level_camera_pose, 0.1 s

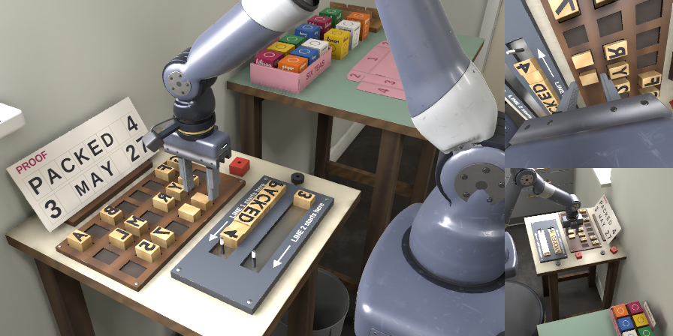R -100 559 743, 0 100 0, -86 0 51, 44. Base. Camera 607, -1 57 82, 100 1 0
R475640436500600500414500551044 B500500500

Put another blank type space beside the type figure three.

R475641436
